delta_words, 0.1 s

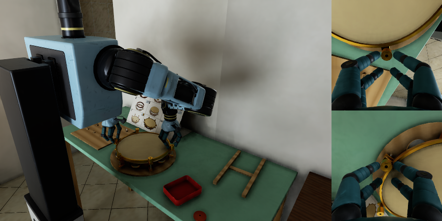R 22 572 954, 0 100 0, -90 0 -43, 24, tips 18 -20 131, 19 20 131, -19 17 130, -19 -17 130. L -279 571 1006, 0 100 -1, -37 -1 -93, 24, tips 19 20 131, 19 -20 131, -19 -15 129, -19 15 129. Base. Camera 651, 0 38 92, 100 0 0

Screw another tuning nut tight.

R left 8 near 9 ccw 40 open 1t500499500i500500500m500503501r500497501 L near 12 ccw 39 open 1t500500500i500501500m500495501r500505501 B500500500
